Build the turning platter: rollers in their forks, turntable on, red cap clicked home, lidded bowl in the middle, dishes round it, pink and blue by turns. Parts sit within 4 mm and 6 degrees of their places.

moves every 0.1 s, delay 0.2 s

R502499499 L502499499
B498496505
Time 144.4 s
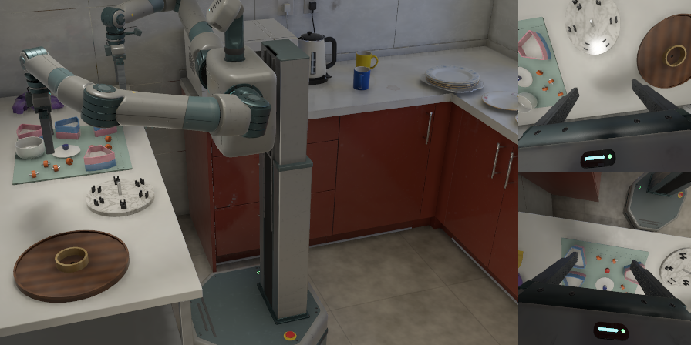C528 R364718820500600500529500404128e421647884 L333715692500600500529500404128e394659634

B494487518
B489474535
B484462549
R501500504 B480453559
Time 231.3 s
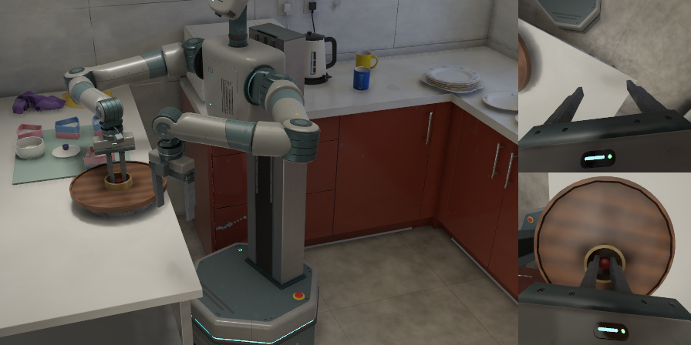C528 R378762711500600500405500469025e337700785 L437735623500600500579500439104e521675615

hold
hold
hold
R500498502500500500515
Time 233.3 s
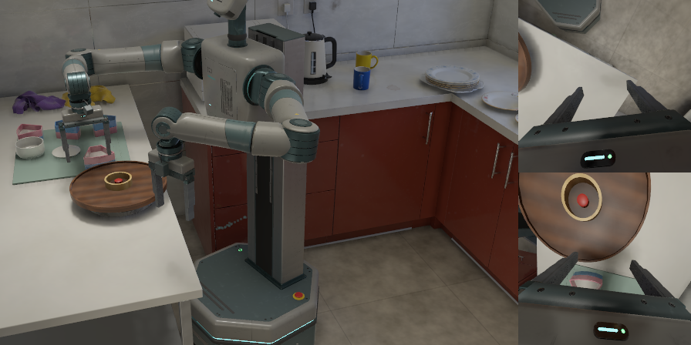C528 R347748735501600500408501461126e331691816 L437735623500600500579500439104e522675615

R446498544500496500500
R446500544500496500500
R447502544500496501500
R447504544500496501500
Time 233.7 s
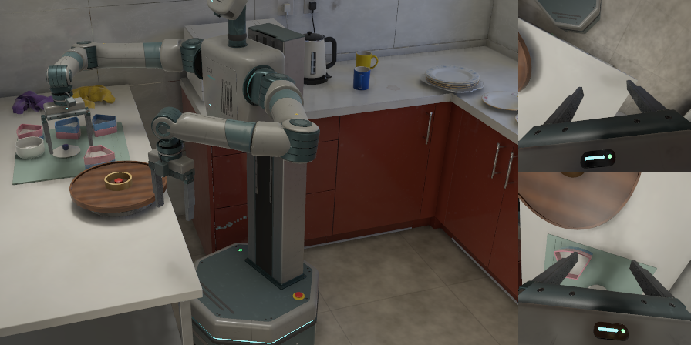C528 R328748750501600500410501456126e332689833 L437735623500600500579500439104e521675615

R447505544500496501500
R447505544500496501500
R447505544500496501500
R447505543501496501500
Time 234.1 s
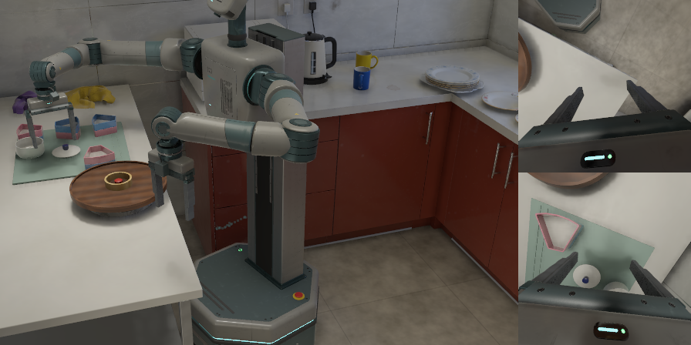C528 R309749765501600500412500452126e334690845 L437735623500600500579500439104e521675615

R446505543501497501500
R448506542500497501500e502498506
R451508540500497501500
R460511534500497501500
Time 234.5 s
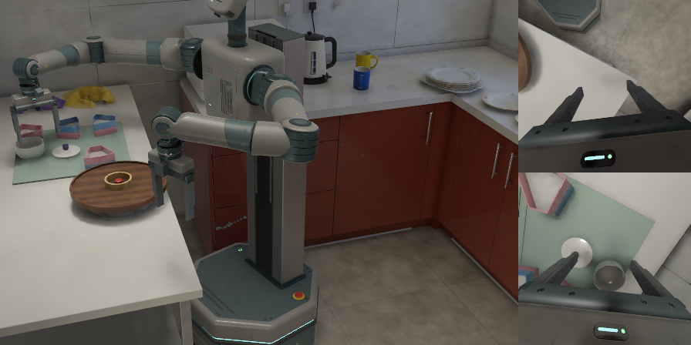C528 R291751780501600500415501448126e336690851 L437735623500600500579500439104e521675615

R473514523
R486513512
R494508505
R499503501
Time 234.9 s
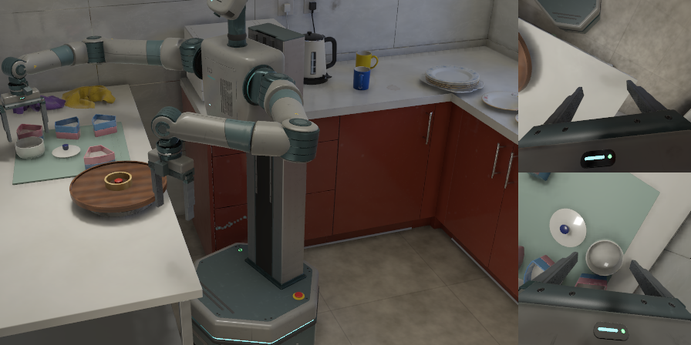C528 R278756791501600500416500445126e337690852 L437735623500600500579500439104e521675615

hold
hold
hold
hold
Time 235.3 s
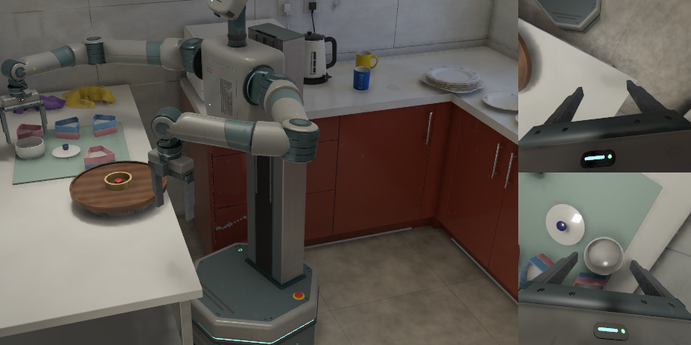C528 R277757791500600500416500445126e337691852 L437735623500600500579500439104e521675615

hold
hold
R502498499
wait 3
R502507500500499500500
R503516500
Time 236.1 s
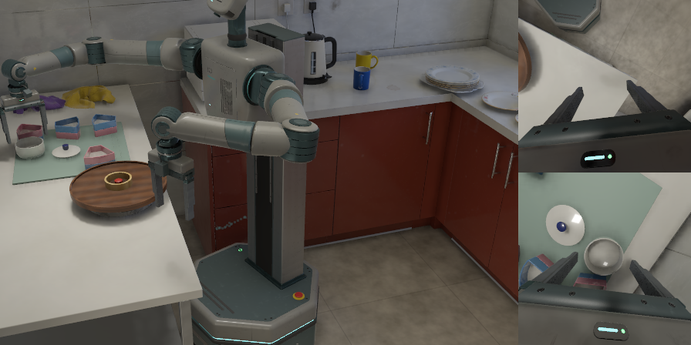C528 R277757791500600500416500445126e337691852 L437735623500600500579500439104e521675615

R503523501
R502525501
R501522501
R501517500
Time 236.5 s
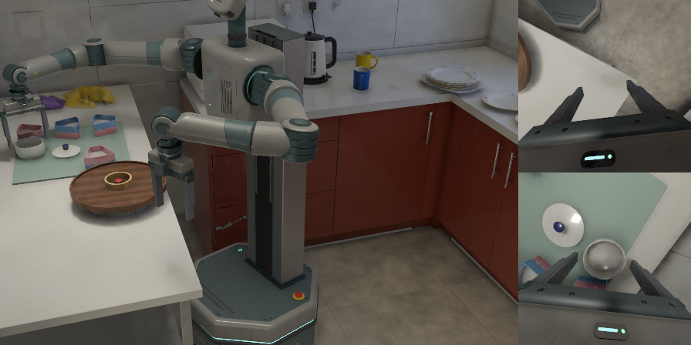C528 R277763791500600500417500444126e337693852 L437735623500600500579500439104e521675615

R501510500
hold
hold
R501499501500500500460
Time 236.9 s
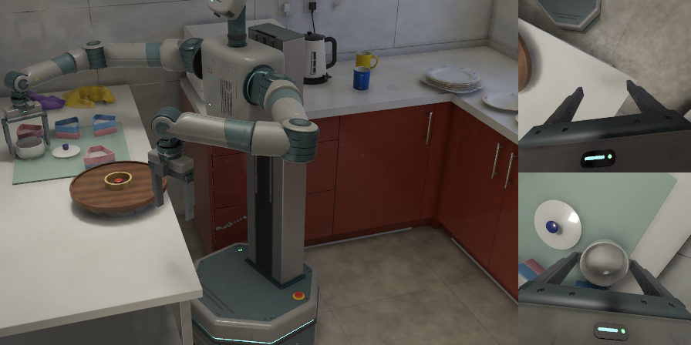C528 R277769791500600500417500444126e337695852 L437735623500600500579500439104e521675615

R501498501500500500460
R501498501500500500460
R501499500500500500460
R501499500500500500490
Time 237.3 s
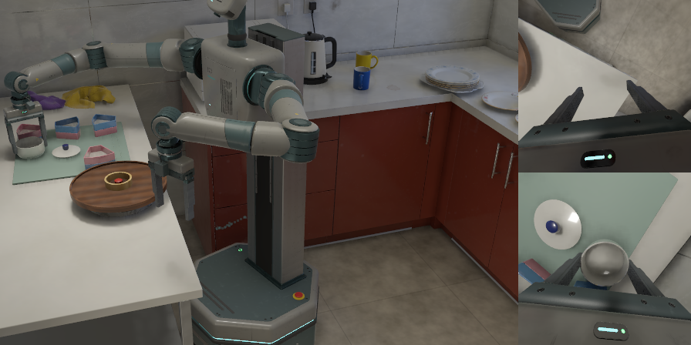C528 R277769791500600500417500444102e337696852 L437735623500600500579500439104e521675615

R501498500500500500490
R501499500500500500490
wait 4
R503486498
R508474495
R520464485
R534464475
R545470466
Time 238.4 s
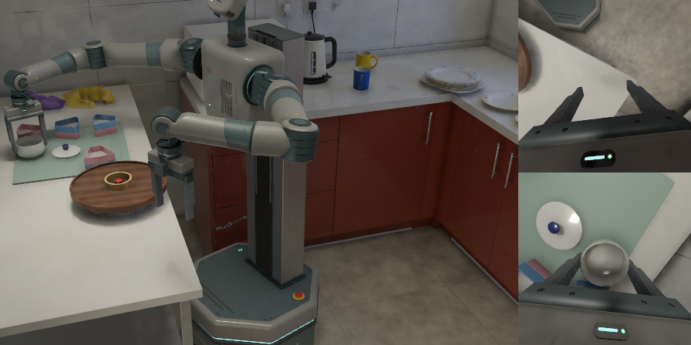C528 R278766790500600500417500445102e337694852 L437735623500600500579500439104e521675615

R550477461
R553484459e496494489
R554488458
R554490458
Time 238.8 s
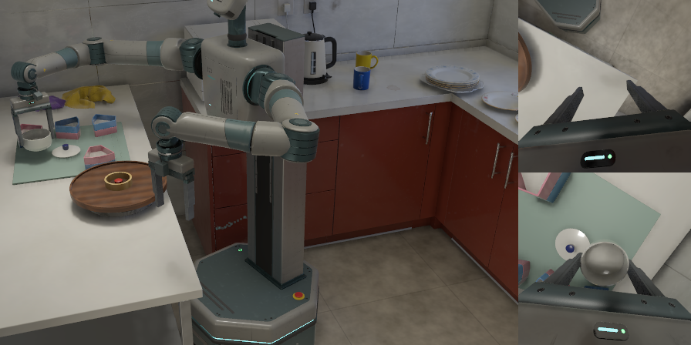C528 R289756782500600500417500445102e337692852 L437735623500600500579500439104e521675615

R555491458
R555490458
R554490459
R554490459
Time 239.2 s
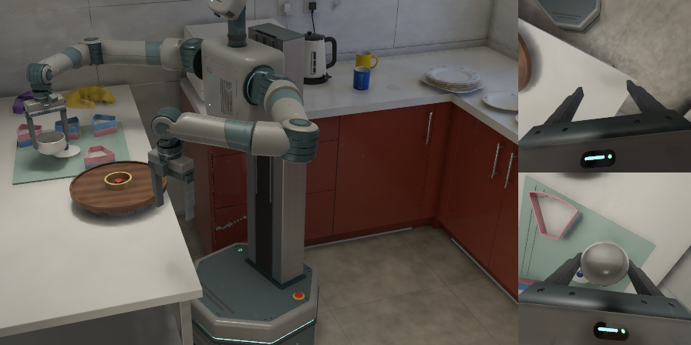C528 R309752765500600500417500445102e335690846 L437735623500600500579500439104e521675615

R554491458
R554492458
R554492459e494496455
R554492459e496497451
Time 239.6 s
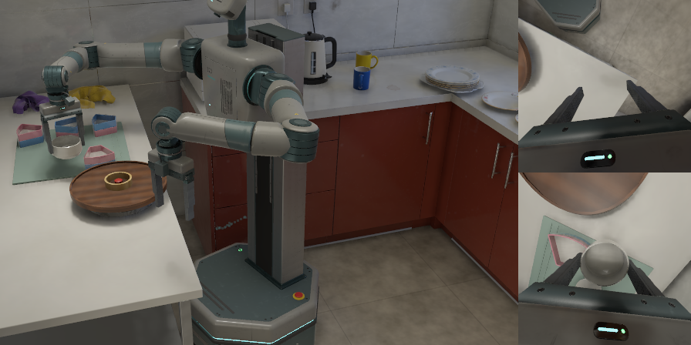C528 R327749751500600500417500445102e332691835 L437735623500600500579500439104e521675615

R554492459e497497449
R553492459
R553493459
R553492459 L500498501
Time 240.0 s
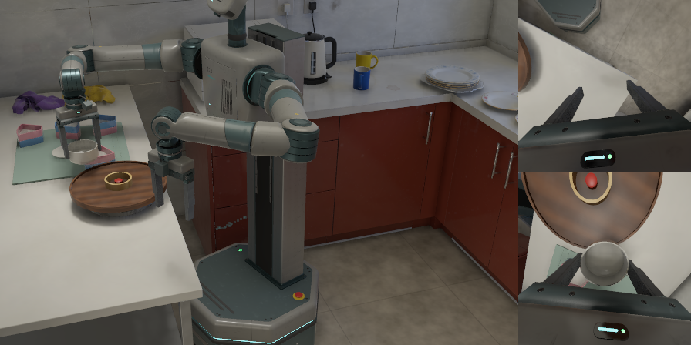C528 R346747736500600500417500445102e331689819 L437735623500600500579500439104e521675615

R553494459
R551497461
R547500465
R535506474
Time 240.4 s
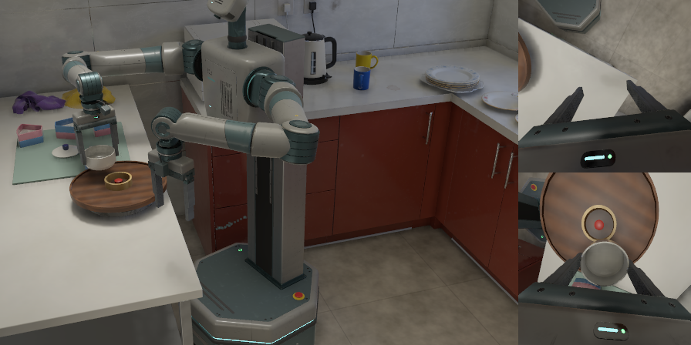C528 R364745722500600501417500445102e332689799 L437735623500600500579500439104e521676615

R523510484
R511508493
hold
hold
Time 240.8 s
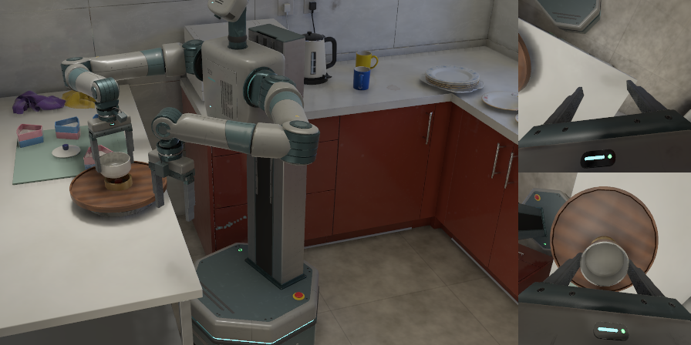C528 R377747711500600501417500445102e336690784 L437735623500600500579500439104e521676615

hold
R501499501
hold
hold
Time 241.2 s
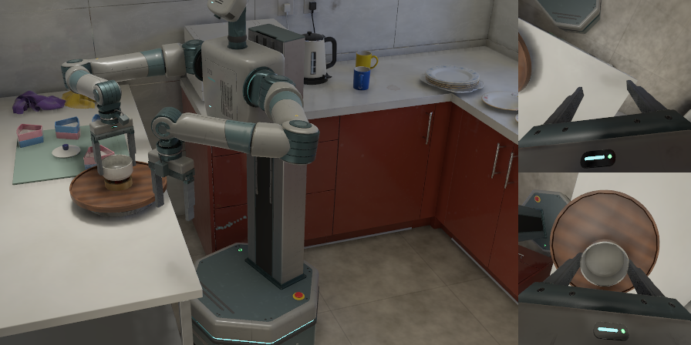C528 R378748711500600500417500445102e336691784 L437735623500600500579500439104e521676615

hold
hold
hold
R499499503
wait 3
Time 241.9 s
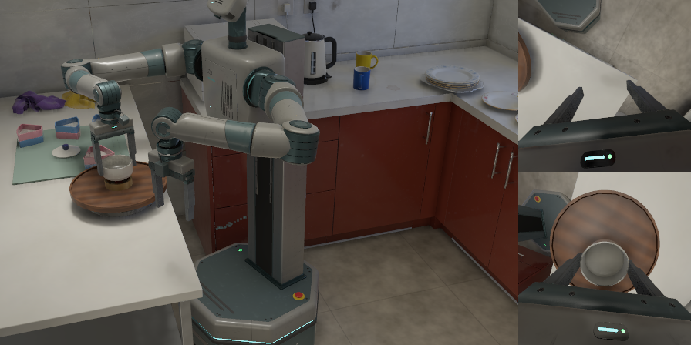C528 R378748711500600500417500444102e336691784 L437735623500600500579500439104e521676615

hold
R501502501
R501506501499500501500
R501509501
R500508501
R500505501500500500500
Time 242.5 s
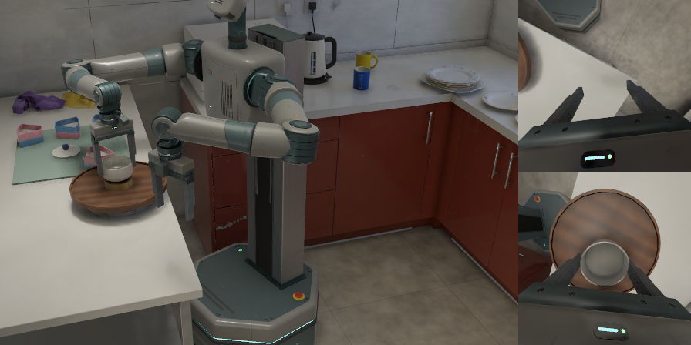C528 R378749711500600500417500444102e336692784 L437735623500600500579500439104e521676615

hold
hold
hold
R500499502500500500515
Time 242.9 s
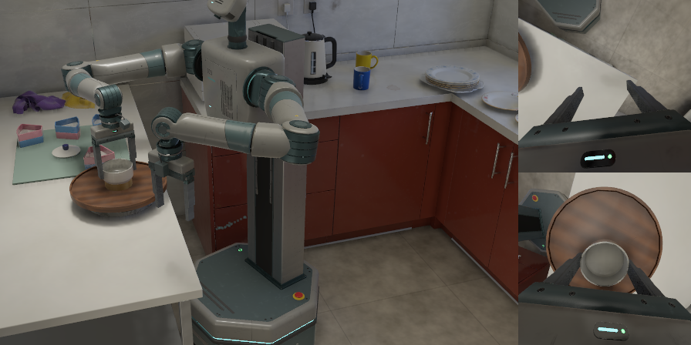C528 R378752711500600500417500444102e336693784 L437735623500600500579500439104e521676615

hold
hold
hold
R500497501
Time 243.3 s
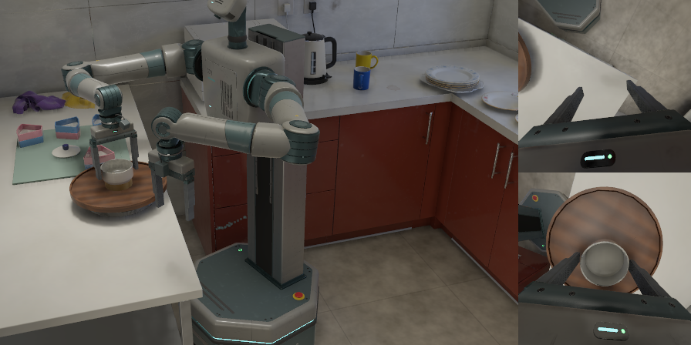C528 R378752711500600500417500444117e336693784 L437735623500600500579500439104e521676615

R500485501
R498472504
R488467516
R476471532500500500460
R464482546500500500460
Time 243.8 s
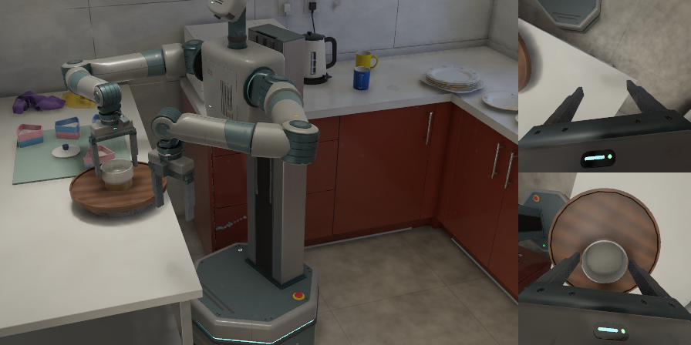C528 R378749711500600500417500444117e336691784 L437735623500600500579500439104e521676615

R458493554500500500460
R456504556500500500462
R456509556
R457512555
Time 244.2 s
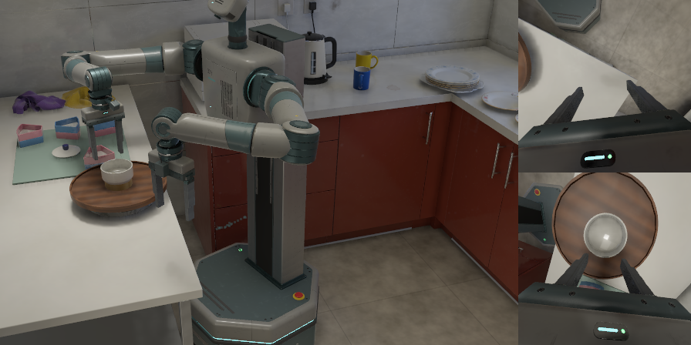C528 R367740724500600500417499444077e332687800 L437735623500600500579500439104e521676615

R456512556
R457513556e506504567
R456513556
R456513556
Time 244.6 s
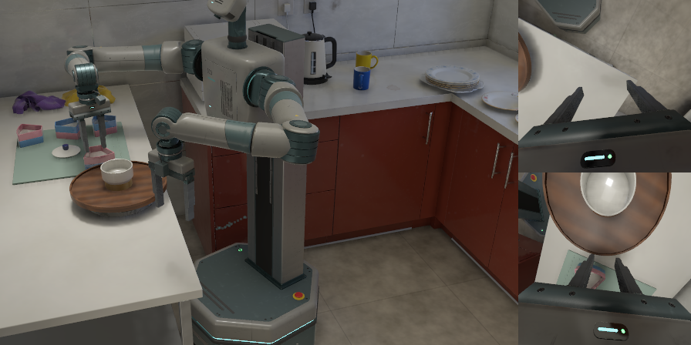C528 R352744742500600499417499444050e331690824 L437735623500600500579500439104e521676615

R456513555
R456513555
R457513556
R457513556
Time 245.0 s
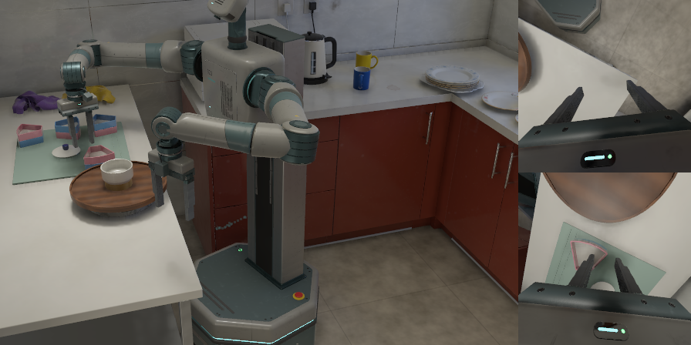C528 R339748759500600499417500444050e335691846 L437735623500600500579500439104e521677615

R457513555e518497540
R458515552
R462517547
R473519536501500500500
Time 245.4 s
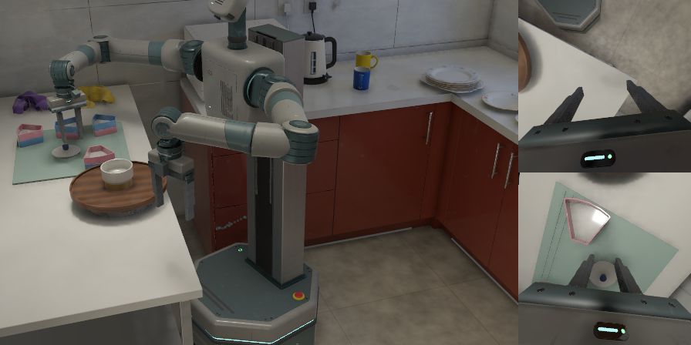C528 R321754780500600499417500444050e341692863 L437735623500600500579500439104e521677615

R483518523
R492512511
hold
R500501501
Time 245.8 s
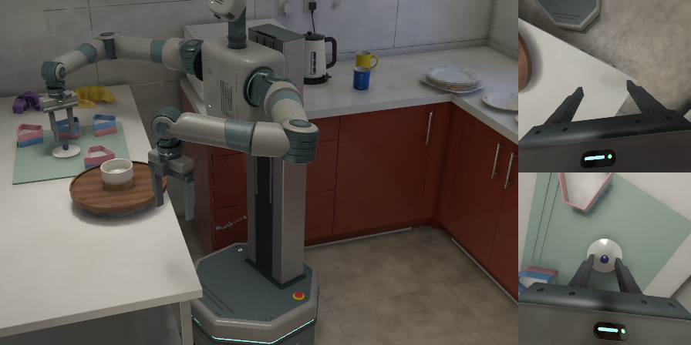C528 R311760794501600500417501444050e346692871 L437735623500600500579500439104e521676615

hold
hold
hold
hold
R502498499
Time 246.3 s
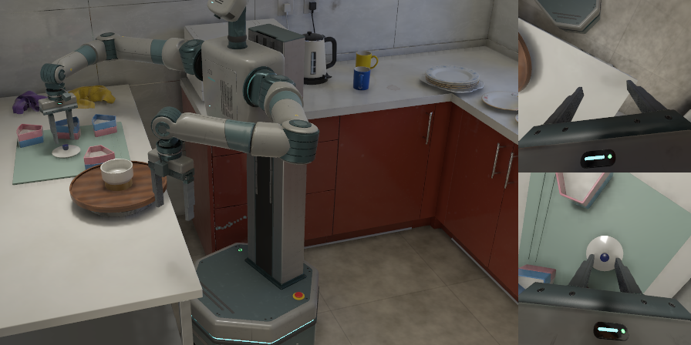C528 R310762795500600500417500444050e346693872 L437735623500600500579500439104e521676615

hold
hold
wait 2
R501509499499500500500
R501518499
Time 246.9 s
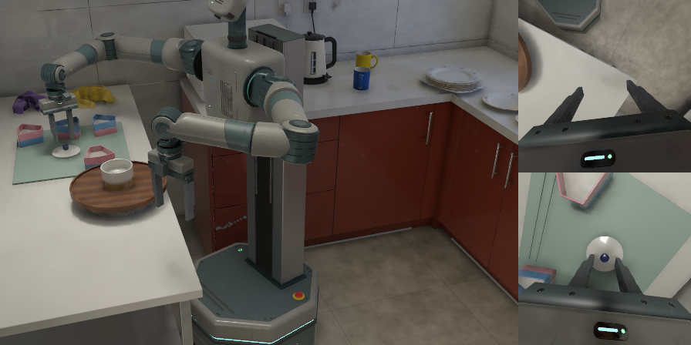C528 R310762794500600500417500444050e346693871 L437735623500600500579500439104e521676615

R501522500
R501519500
R501512500
hold
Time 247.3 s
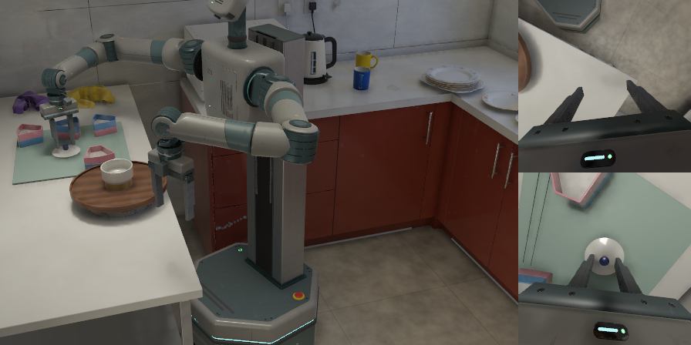C528 R310767794500600500417500444050e346694871 L437735623500600500579500439104e521676615

hold
R501499501500500500460
R501499501500500500460
R501499501500500500460
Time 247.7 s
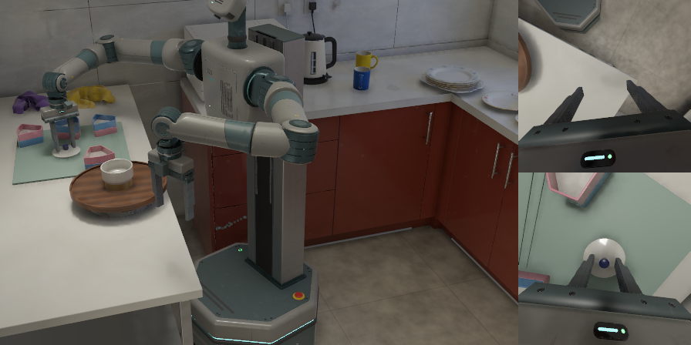C528 R310770794500600500417500444050e346695871 L437735623500600500579500439104e521676615

R501499500500500500477
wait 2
R504486496
R508473491
R517460479
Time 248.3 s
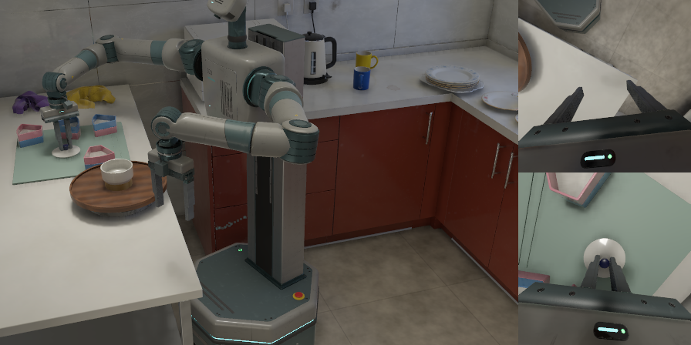C528 R310770794500600500417500444023e346695871 L437735623500600500579500439104e521676615

R527456469
R535458459
R539463454e482491465
R541470451e481491460
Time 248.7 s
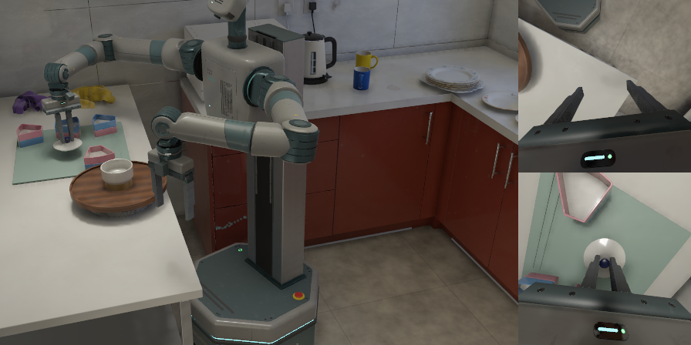C528 R315759788500600499417500445023e344693868 L437735623500600500579500439104e521676615

R543475449500500500500
R544479448
R544480448
R544481448
